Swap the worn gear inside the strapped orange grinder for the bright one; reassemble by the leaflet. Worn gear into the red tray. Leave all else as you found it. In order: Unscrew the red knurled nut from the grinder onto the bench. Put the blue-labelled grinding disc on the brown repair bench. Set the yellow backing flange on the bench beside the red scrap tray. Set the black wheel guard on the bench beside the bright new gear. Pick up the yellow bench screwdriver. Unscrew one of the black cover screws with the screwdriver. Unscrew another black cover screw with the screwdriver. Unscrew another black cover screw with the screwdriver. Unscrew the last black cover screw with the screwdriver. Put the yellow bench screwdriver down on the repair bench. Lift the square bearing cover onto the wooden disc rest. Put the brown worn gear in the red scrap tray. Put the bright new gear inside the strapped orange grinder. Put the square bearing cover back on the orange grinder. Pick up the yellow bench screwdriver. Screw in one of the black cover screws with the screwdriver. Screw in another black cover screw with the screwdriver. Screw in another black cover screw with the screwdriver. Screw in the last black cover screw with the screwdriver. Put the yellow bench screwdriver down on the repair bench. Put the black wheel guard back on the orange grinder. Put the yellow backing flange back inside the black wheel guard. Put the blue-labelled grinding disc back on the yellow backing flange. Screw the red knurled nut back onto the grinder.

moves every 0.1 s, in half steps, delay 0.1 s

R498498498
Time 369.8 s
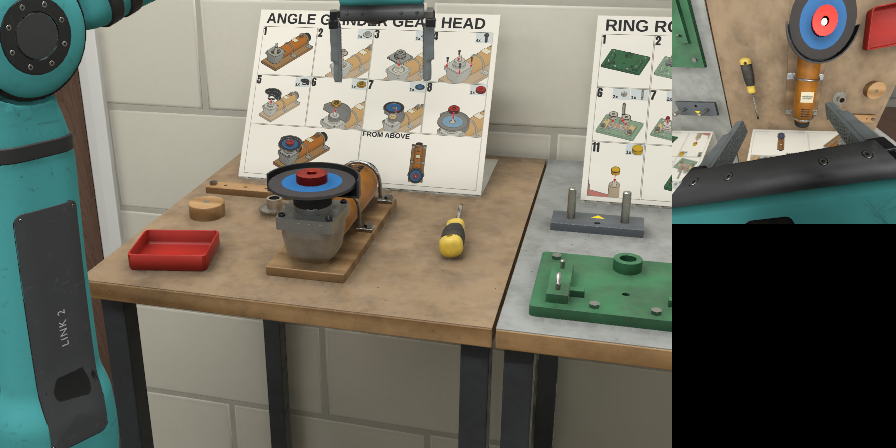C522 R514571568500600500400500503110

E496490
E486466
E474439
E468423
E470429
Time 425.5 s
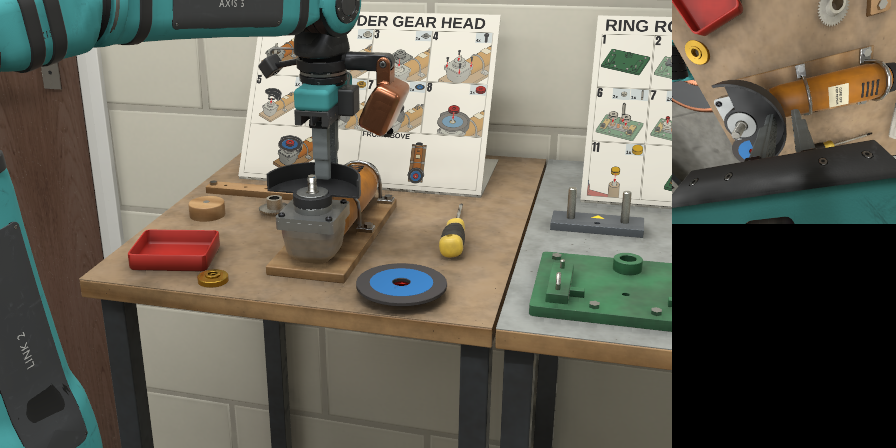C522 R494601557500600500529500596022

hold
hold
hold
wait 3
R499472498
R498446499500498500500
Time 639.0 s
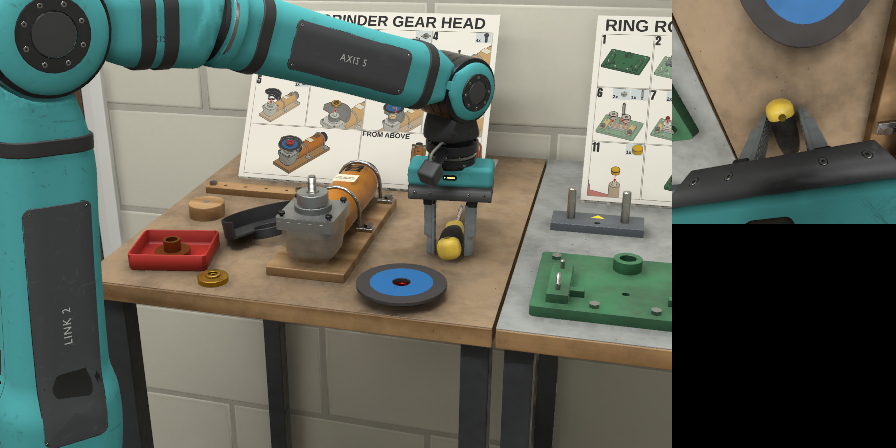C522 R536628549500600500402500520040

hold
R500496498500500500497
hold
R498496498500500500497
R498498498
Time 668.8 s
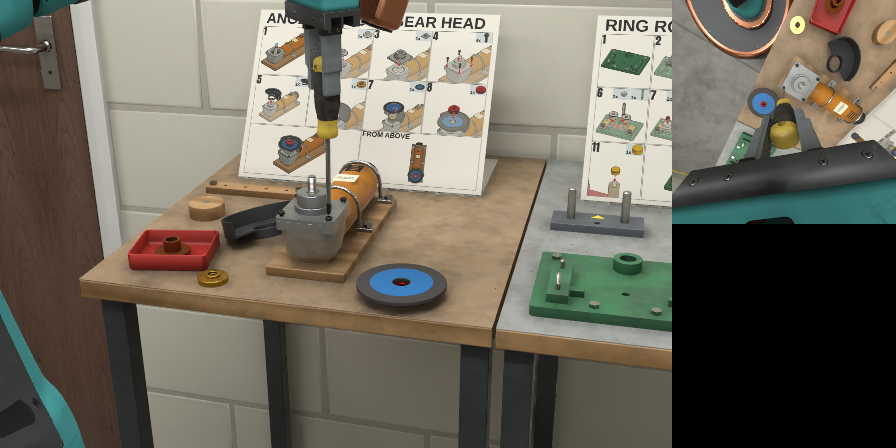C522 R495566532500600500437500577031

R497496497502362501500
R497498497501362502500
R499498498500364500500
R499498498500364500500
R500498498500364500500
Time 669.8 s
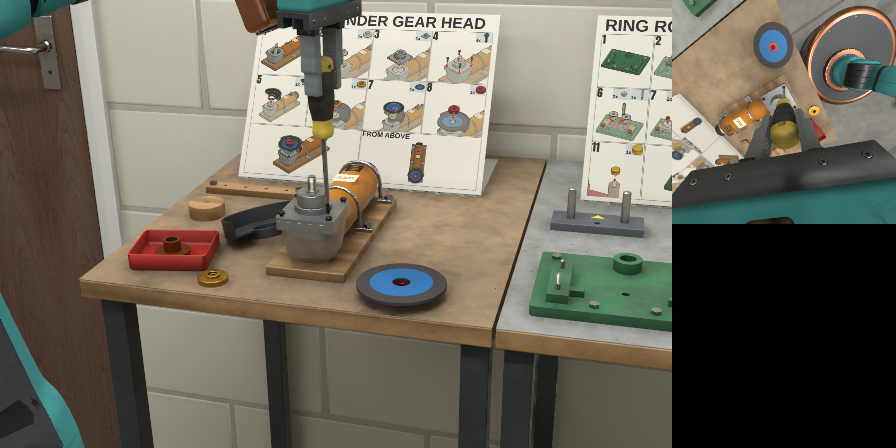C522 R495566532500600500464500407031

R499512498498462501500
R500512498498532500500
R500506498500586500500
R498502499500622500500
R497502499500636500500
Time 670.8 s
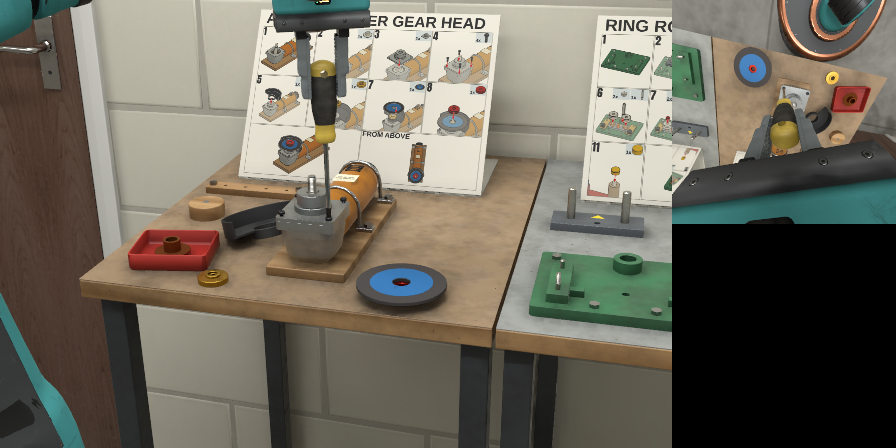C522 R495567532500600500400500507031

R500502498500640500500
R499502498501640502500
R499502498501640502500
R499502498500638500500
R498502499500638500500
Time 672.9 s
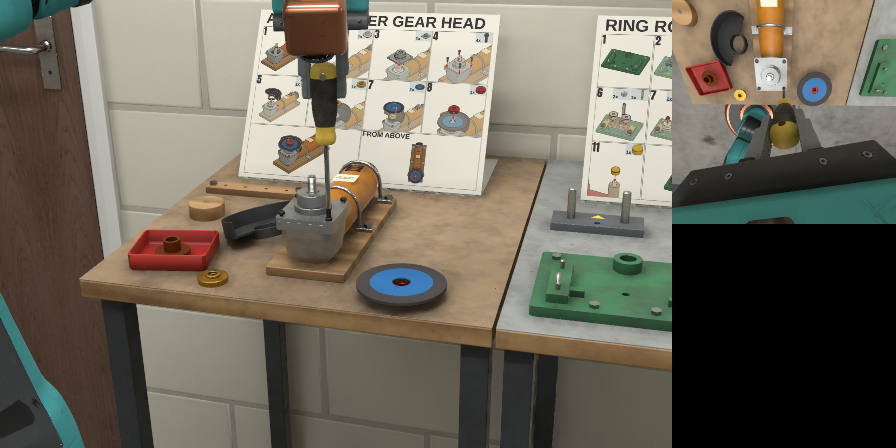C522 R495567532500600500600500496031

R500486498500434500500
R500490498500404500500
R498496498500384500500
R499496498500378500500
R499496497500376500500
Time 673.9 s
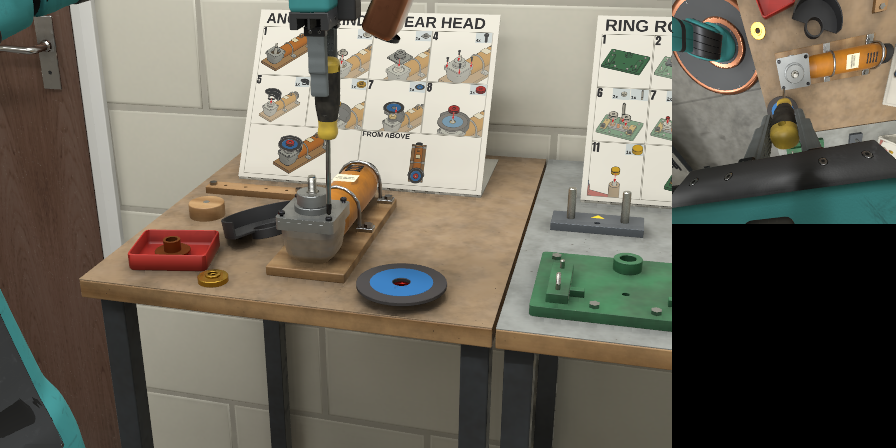C522 R495566532501600500505500600031

R498498498500376500500
R499498498500376500500
R499498497500376500500
R498498499500376500500
R499496499501376501500
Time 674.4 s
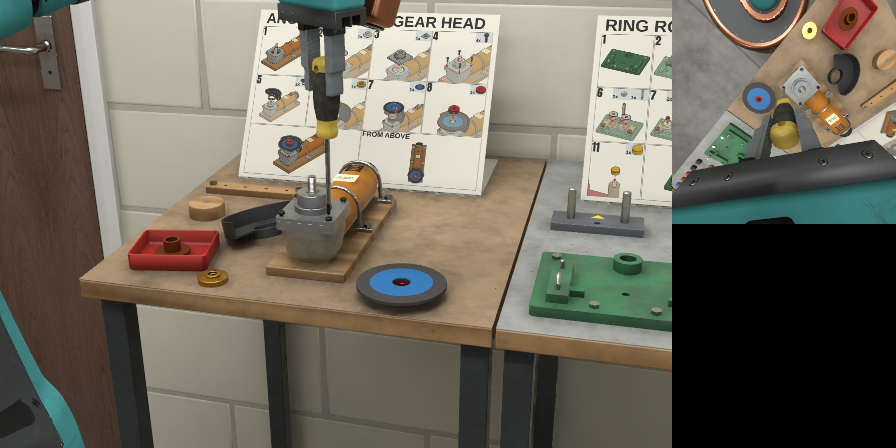C522 R495566532501600500422500563031

R498498497501384502500
R498506496501418502500
R499512496500466500500
R500512498500534500500
R500506500500588500500
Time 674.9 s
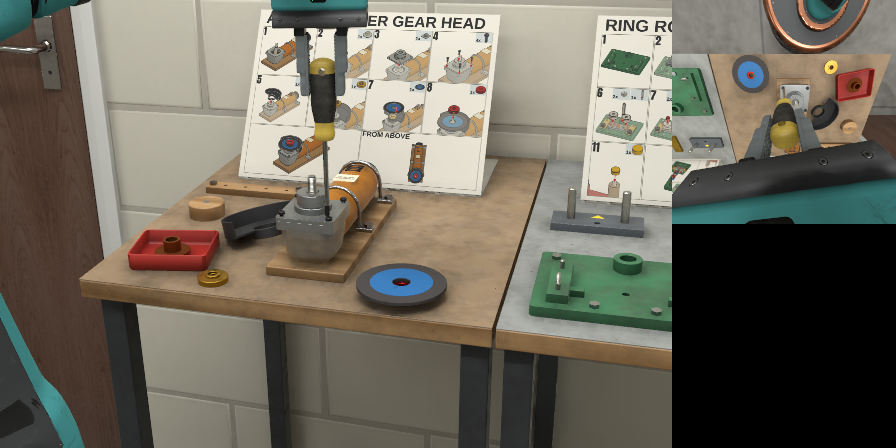C522 R495567532500600500400500507031

R500502500500622502500
R500502500501634502500
R499502498501638502500
R499502498500640500500
R498502499500640500500
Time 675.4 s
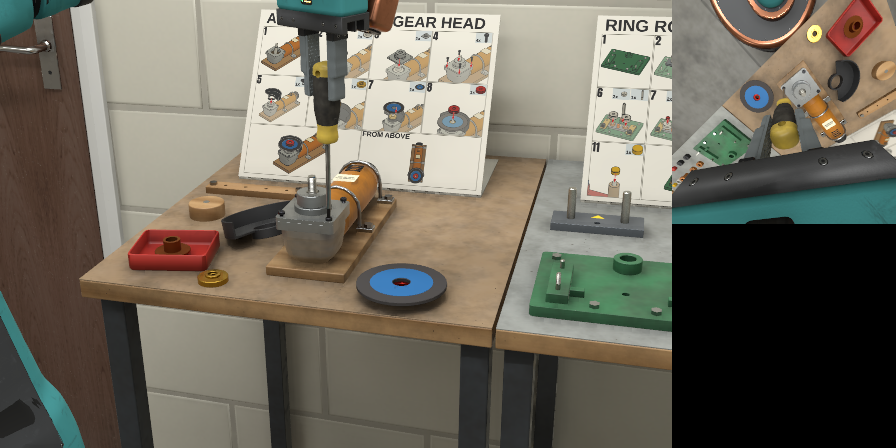C522 R495567532500600500444500583031

R499502497500638500500
R499502498502638501500
R500502498502640500500
R500502498500640502500
R499502498501640502500
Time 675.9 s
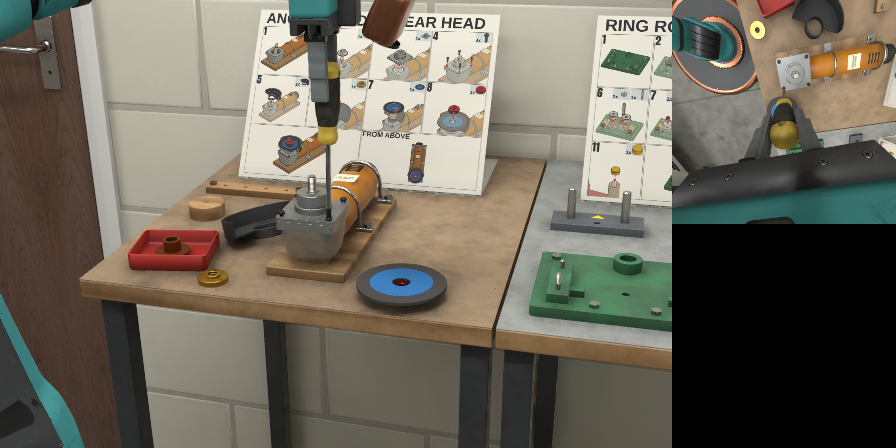C522 R495567532500600500543500590031

R499502498501642502500
R499502499500634500500
R500502497500596500500
hold
hold
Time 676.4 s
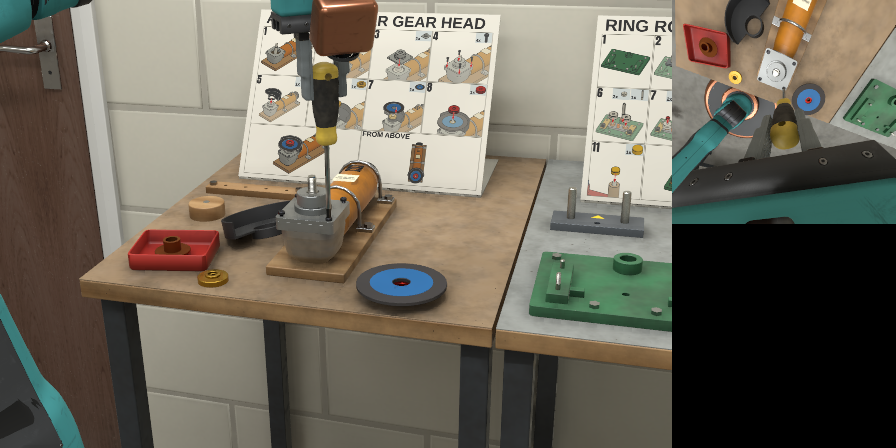C522 R495567532500600500597500524031

hold
hold
R500490498
R500478498500500500500
R498476498500462500500
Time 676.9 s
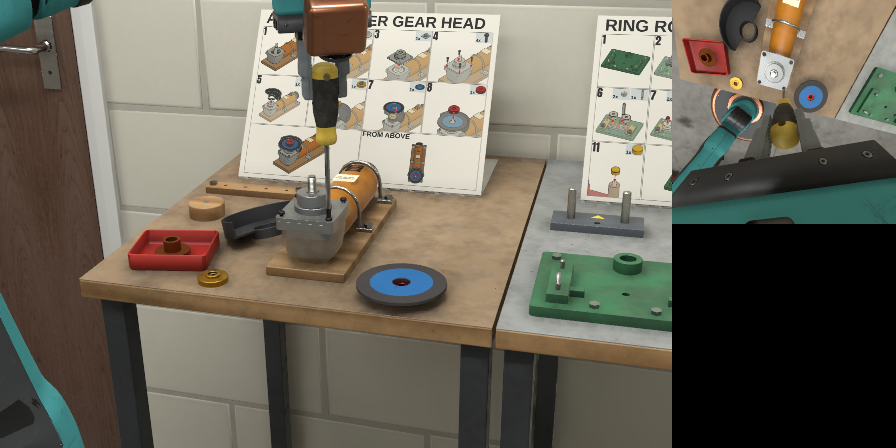C522 R495567532500600499598500521031

R494476499502418500500
R492486500502384501500
R490498502500372500500
R488498504500370500500
R483498503501368499500
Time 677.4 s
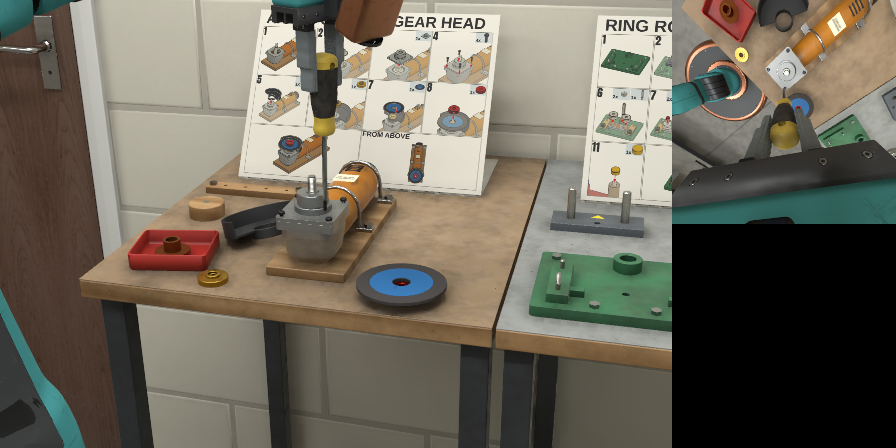C522 R494565532500600500554500584031

R481498503502368499500
R478498504502368499500
R476498504500370500500
R476498505500370500500
R474498504500370500500
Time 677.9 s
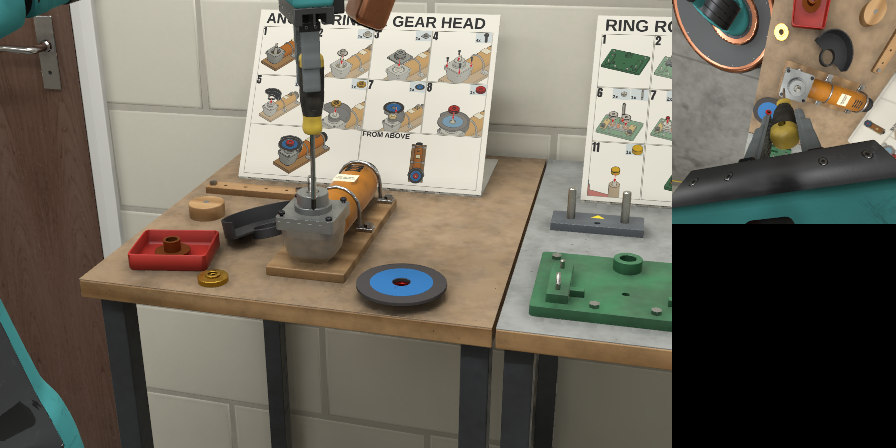C522 R489565534500600500459500591031

R474498504502368501500
R475498504502368501500
R474496505500368500500
R477496504500370500500
R478498504500370500500
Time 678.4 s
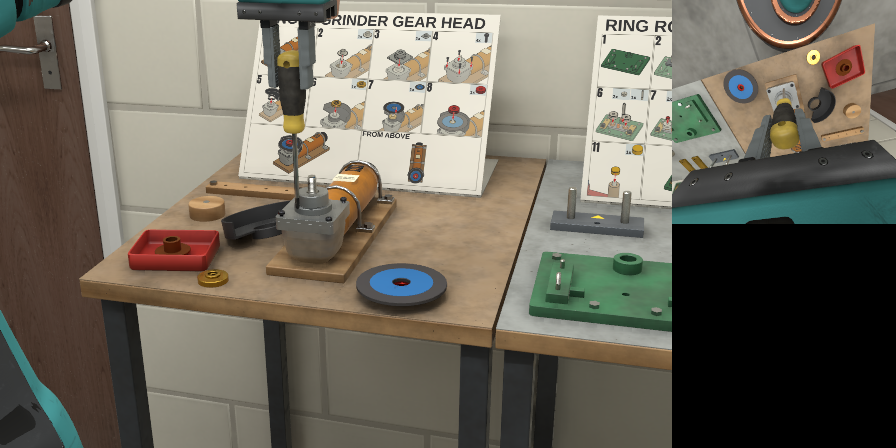C522 R484565535501600500401501514031

R480498503500368502500
R482498503500368502500
R485496502500368500500
R487498500500370500500
R491498498500370500500
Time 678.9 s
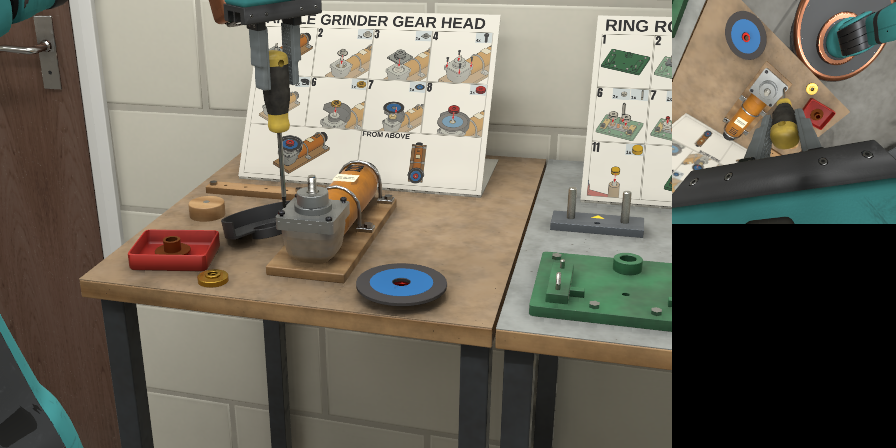C522 R480565536500600500435500424031

R493498498500368500500
R496496497500368500500
R499496498500368500500
R500498498498370500500
R500500498498376500500
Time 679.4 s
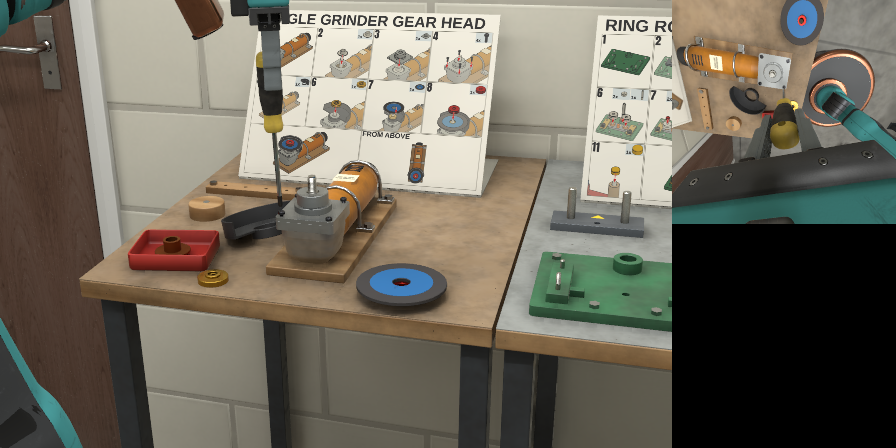C522 R479565536500600500529500404031

R501508498500414500500
R499514497500462500500
R500514497500532500500
R500508497500588500500
R499504497500622500500
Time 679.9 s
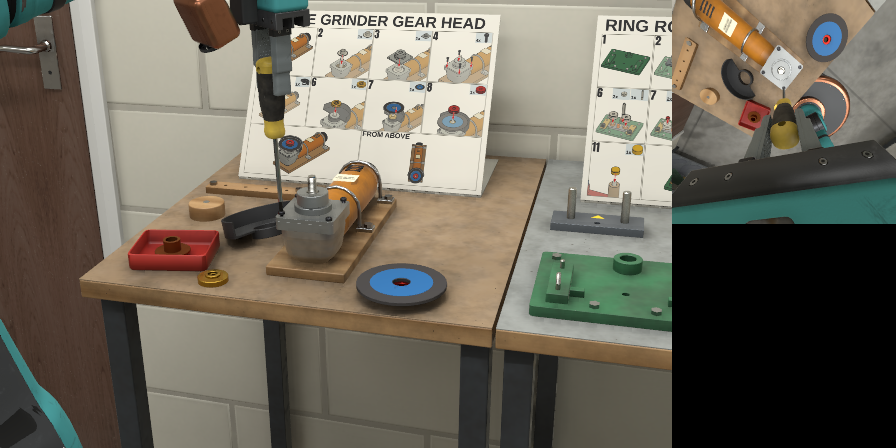C522 R479566536500600500543500410031

R499504497500634500500
R499502498500638500500
R500502498500638500500
R500502498500640502500
R499502498500640500500
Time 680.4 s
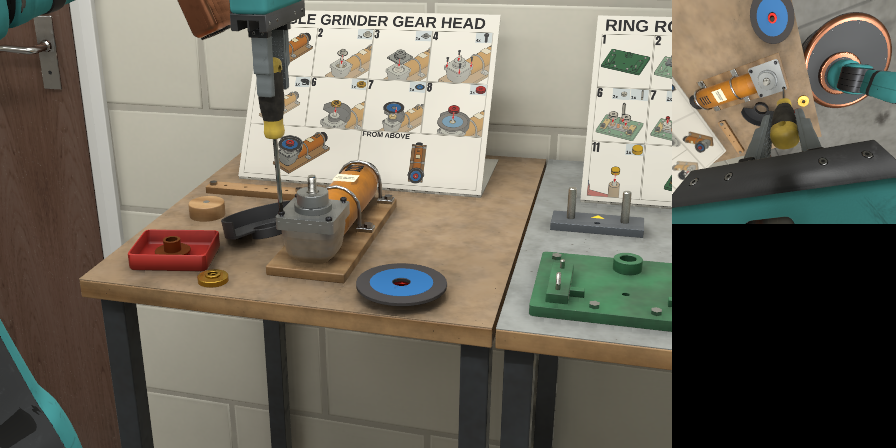C522 R479567536500600500445500416031

R499502498500640500500
R499502499500638500500
R499502497500638500500
R501502498500638500500
R500502498500638500500
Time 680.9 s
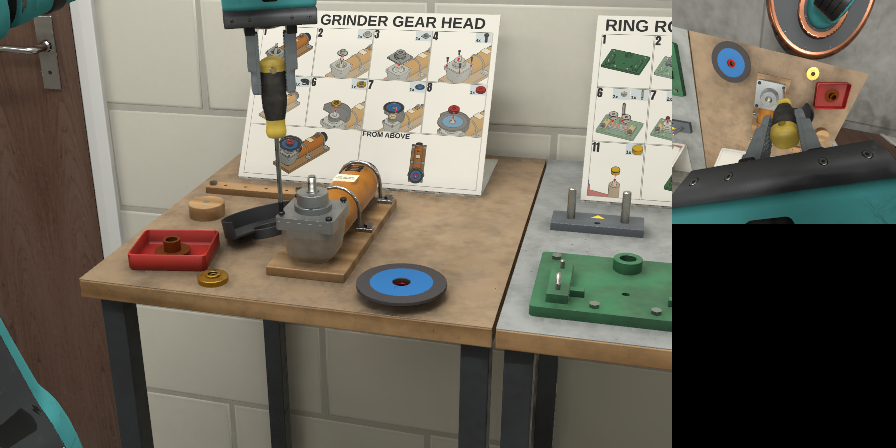C522 R479567536500600500400500506031

R500502498500640502500
R499502498500640500500
R499502498500640500500
R499502498500638500500
R500502497500638500500
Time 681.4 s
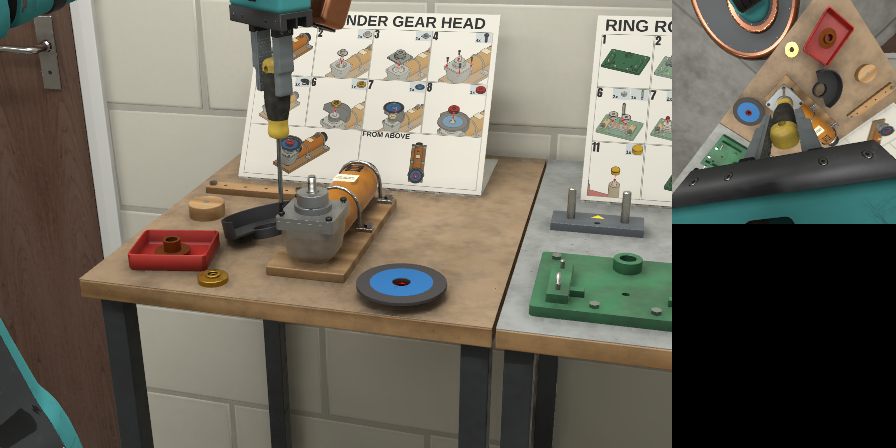C522 R479567536501600500455500589031

R501502498500638500500
R501502498499640502500
R500502498500640502500
R500502498500638500500
R499502498500638500500
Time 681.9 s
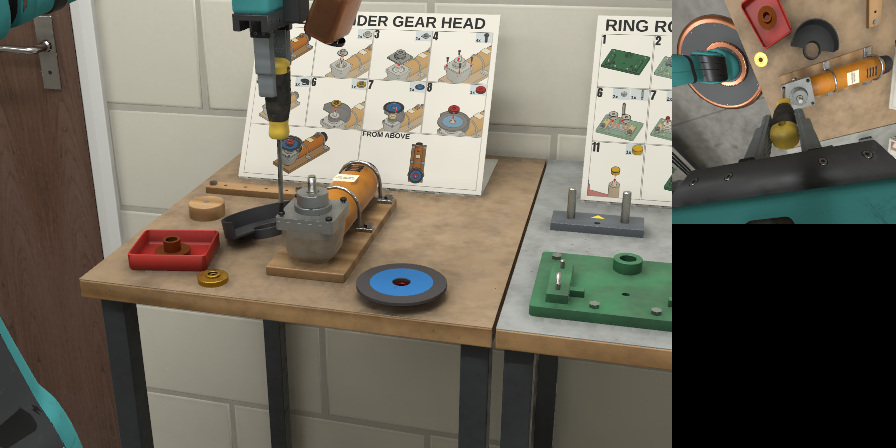C522 R480567536500600500555500584031

R499502498500638500500
R500502497501640501500
R499502497502640501500
R499502497502640501500
R498502498500630500500
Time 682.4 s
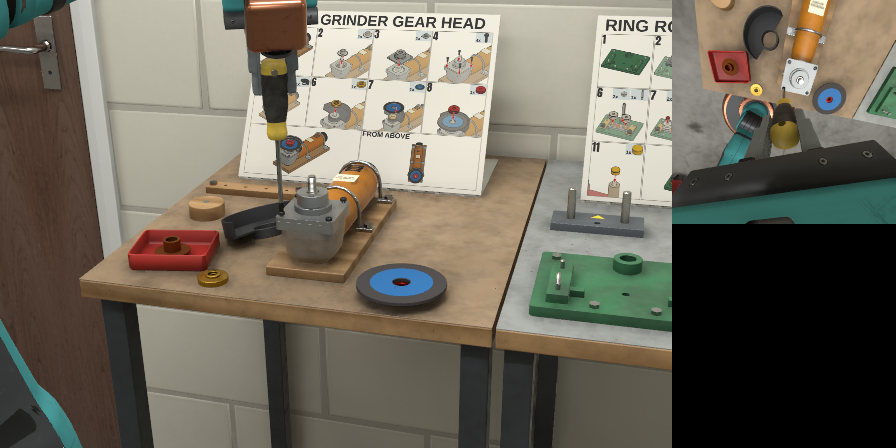C522 R479567536501600500600499495031

R500502498500592500500
R500502498500548502500
hold
hold
hold
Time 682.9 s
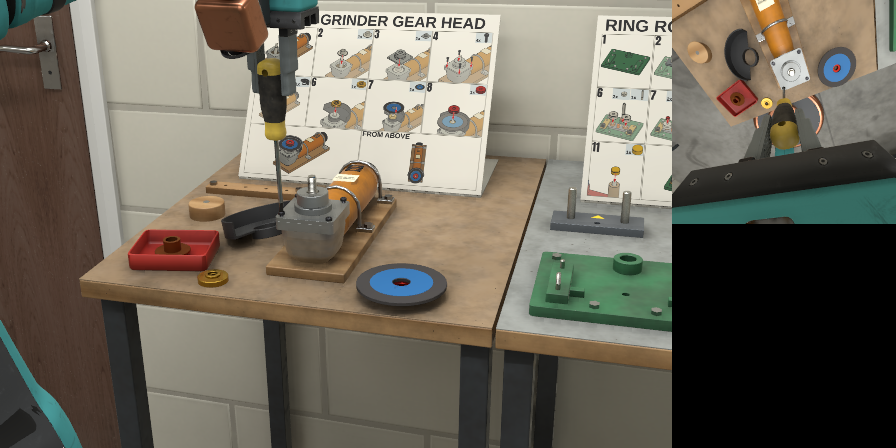C522 R479567536500600500590500456031

R499494498500486500500
R500486500500464500500
R502486499500428500500
R501490497501394502500
R499496498500374500500
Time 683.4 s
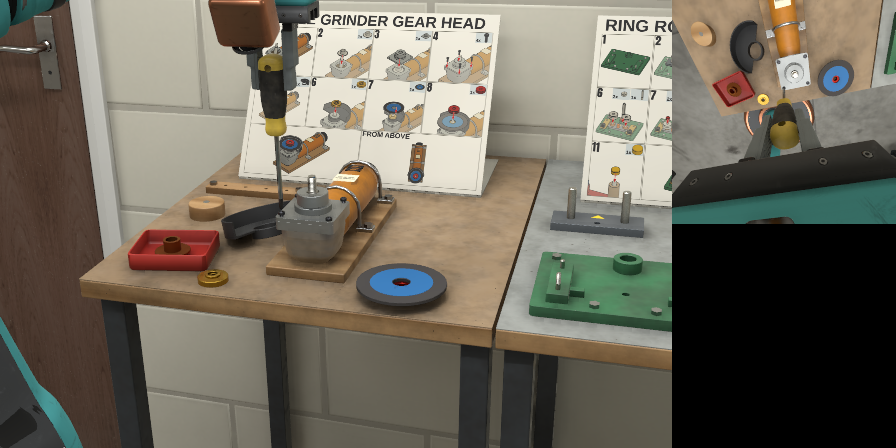C522 R480565536500600500600500491031

R500496498500366500500
R500496498500364498500
R501498498500362500500
R498498499500362500500
R499498499500362500500
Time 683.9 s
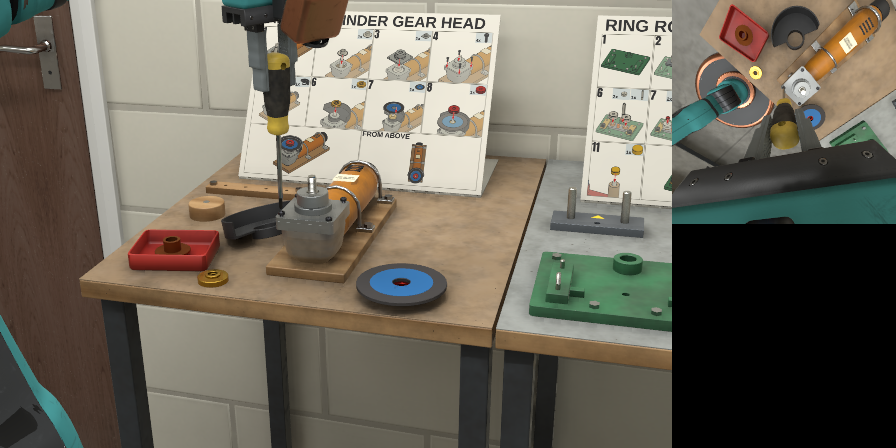C522 R480565536500600500558500581031

R499498498502364499500
R499498498502364499500
R500498498502364500500
R498498498500362500500
R498496498500362500500
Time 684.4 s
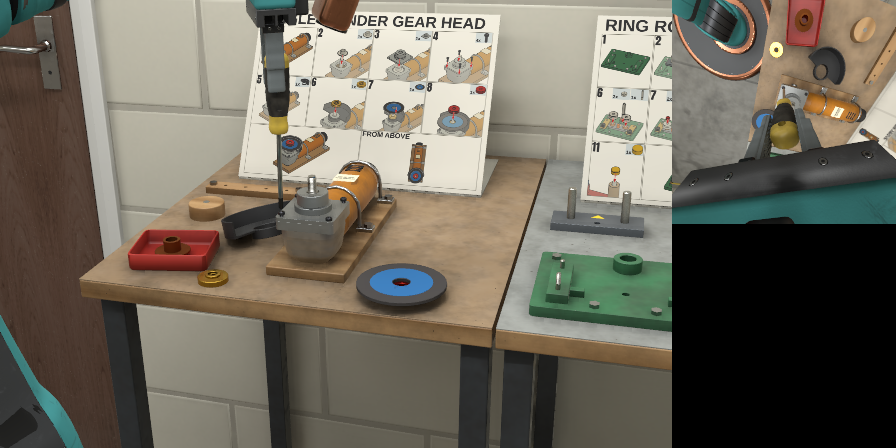C522 R479565537500600500459500591031

R497496497500362500500
R498498496500362500500
R499498496501364501500
R501498497501364502500
R499498498501364502500
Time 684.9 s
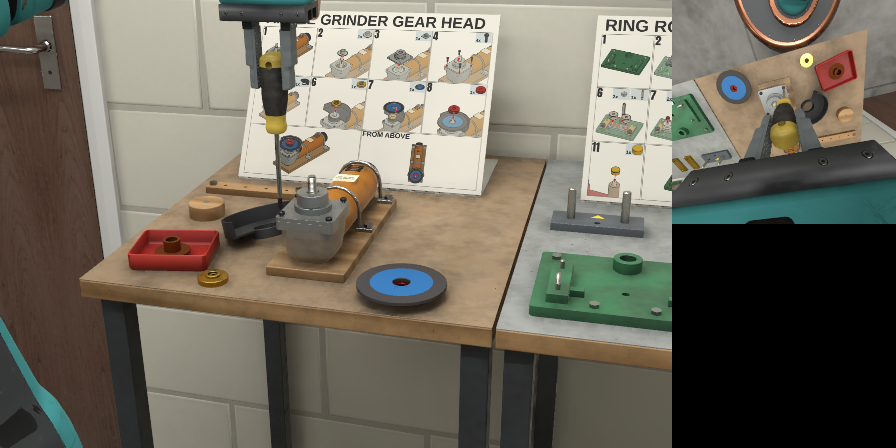C522 R479565536500600500401500511031

R500498498500362500500
R498498496500362500500
R499498496500362500500
R500498496500370500500
R500506497500410500500
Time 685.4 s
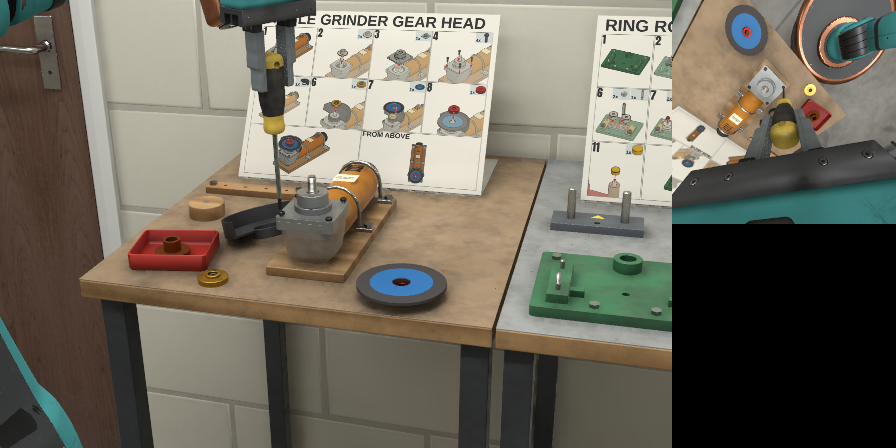C522 R479565536500600500440500420031

R500512497500462500500
R499512498500532500500
R499506498500586500500
R499502498498622501500
R500502500498634501500
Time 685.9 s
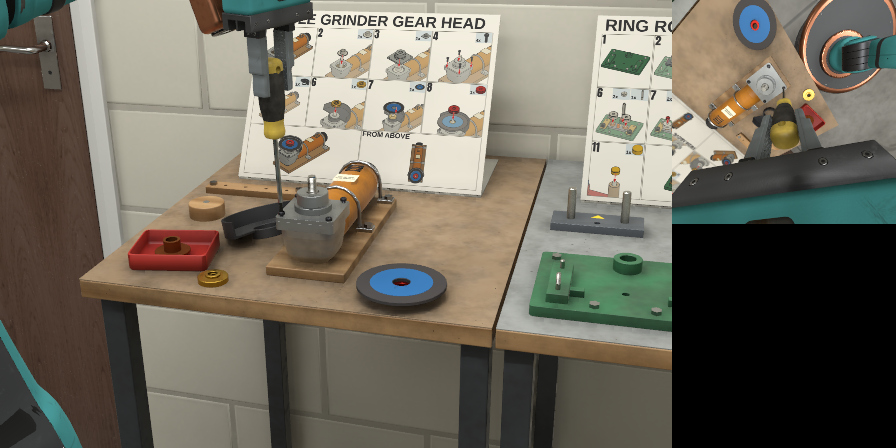C522 R479567536500600500424500435031

R501502498499638502500
R499502497500638500500
R499502498500640500500
R498502498500640500500
R500502498500640502500
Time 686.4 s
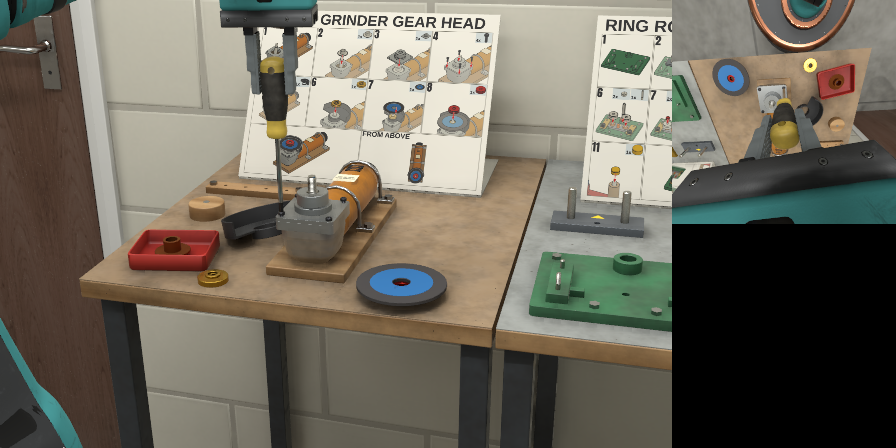C522 R479567536500600500406500533031

R499502498501638502500
R499502498501638502500
R499502499500638500500
R498502499499640502500
R501502498499640502500
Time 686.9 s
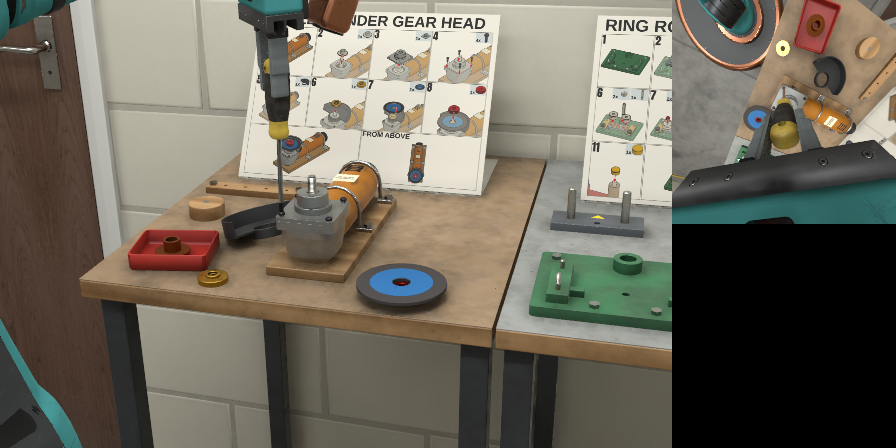C522 R479567536501600500481500598031

R500502498500640502500
R500502498500640502500
R500502498500638502500
R499502498501638502500
R499502498500638500500
